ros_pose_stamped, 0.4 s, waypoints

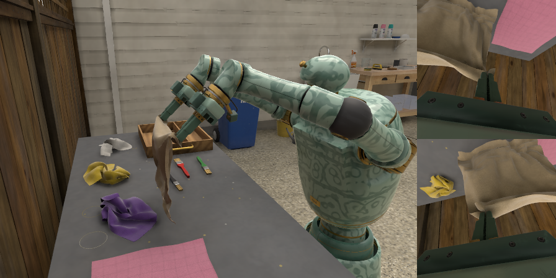R 719 -101 316, 72 0 -70, 0 100 0, 2. L 716 106 316, 72 -1 -69, 1 100 0, 2. Base. Camera 886 816 563, -31 -89 -33, -94 33 0
right_pose: {position: {x: 0.7188, y: -0.1015, z: 0.3164}, orientation: {x: -0.001, y: 0.921, z: 0.001, w: 0.390}}
right_gripper: {position: 0.0020}
left_pose: {position: {x: 0.7158, y: 0.1055, z: 0.3163}, orientation: {x: 0.004, y: 0.920, z: -0.002, w: 0.391}}
left_gripper: {position: 0.0022}
base: {forward: 0.0000, left: 0.0000, turn_left: 0.000}

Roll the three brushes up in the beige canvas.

right_pose: {position: {x: 0.6781, y: -0.1002, z: 0.2754}, orientation: {x: -0.003, y: 0.940, z: 0.001, w: 0.342}}
right_gripper: {position: 0.0038}
left_pose: {position: {x: 0.6751, y: 0.1066, z: 0.2753}, orientation: {x: 0.005, y: 0.939, z: 0.000, w: 0.345}}
left_gripper: {position: 0.0030}
base: {forward: 0.0000, left: 0.0001, turn_left: 0.000}
